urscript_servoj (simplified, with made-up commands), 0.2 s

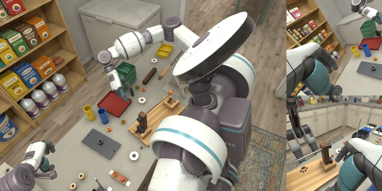R joints 106 40 -97 98 131 -88 -55, 530 -102 1034, -42 -26 -87, -50 87 -2, 59, tips 22 4 153, 21 112 155, 9 54 92. L joints -28 78 58 122 104 -55 -19, 532 435 1151, 15 -15 -98, -77 60 -21, 47, tips 21 -24 153, 33 -91 155, 9 -92 155. Torso joints 505. Base. Camera -5 470 1907, 39 -52 -76, -84 -54 -6
right: servoj([1.8514, 0.6925, -1.6853, 1.7103, 2.2838, -1.5313, -0.9576])
right: rq_move(129)
right: set_thumb([0.022, 0.004, 0.153])
right: set_index([0.021, 0.112, 0.155])
right: set_middle([0.009, 0.054, 0.092])
left: servoj([-0.4900, 1.3564, 1.0065, 2.1343, 1.8136, -0.9650, -0.3284])
left: rq_move(155)
left: set_thumb([0.021, -0.024, 0.153])
left: set_index([0.033, -0.091, 0.155])
left: set_middle([0.009, -0.092, 0.155])
set_torso([0.505])
set_base([0.000, 0.000, 0.0000])

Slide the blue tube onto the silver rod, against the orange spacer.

right: servoj([1.8462, 0.5985, -1.6670, 1.6347, 2.2515, -1.5834, -1.1806])
left: servoj([-0.4880, 1.3552, 1.0086, 2.1344, 1.8158, -0.9657, -0.3291])
set_torso([0.504])
set_base([0.000, 0.000, 0.0001])
